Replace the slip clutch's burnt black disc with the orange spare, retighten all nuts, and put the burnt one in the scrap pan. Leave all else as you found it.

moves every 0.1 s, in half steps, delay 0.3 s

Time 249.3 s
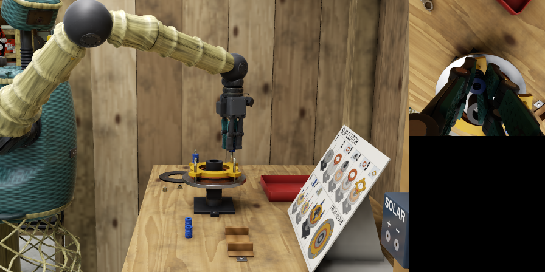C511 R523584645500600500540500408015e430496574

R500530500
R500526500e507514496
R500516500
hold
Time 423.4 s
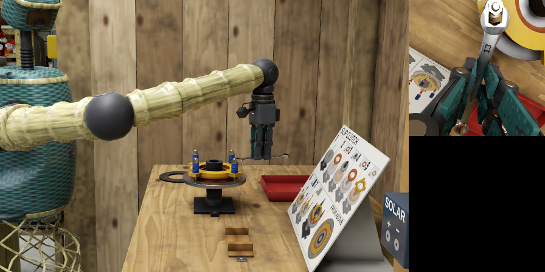C511 R543587623500600500474500597013e445550556

R498498501
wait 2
R494498500
R492498497500504500500e498508494
R494498487500520500500
R499500477500538503500
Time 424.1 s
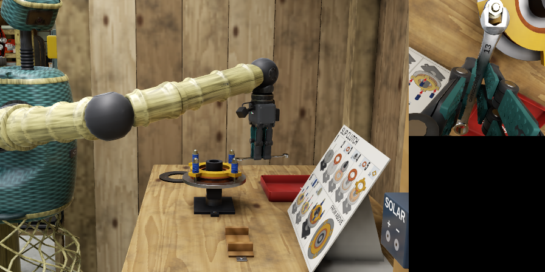C511 R543587623500600500474500597013e445550556

R502496475500546500500
R500496473498546501500e493502492
R497498473498548501500
R495498473498548501500
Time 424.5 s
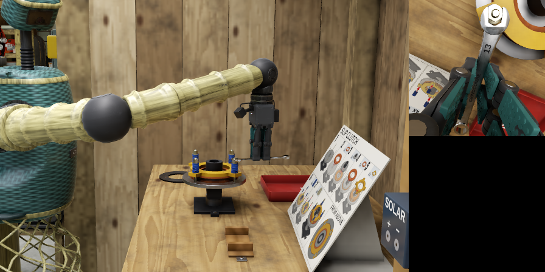C511 R542587620500600501487499599013e444550554

R492496475500548500500
R489496475498548501500e485498486
R487498477498548501500e484502485
R484498479500548503500e485498486
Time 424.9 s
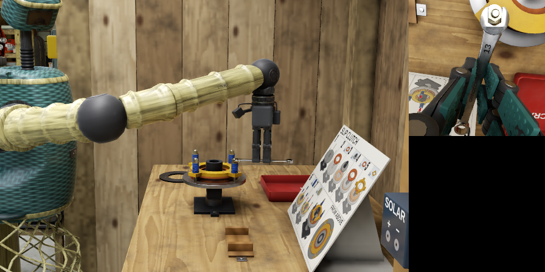C511 R542587614500600500520499598013e441550552

R481498479498548501500e484498485
R480496480498548501500
R476496481500550503500
R475496484501550502500
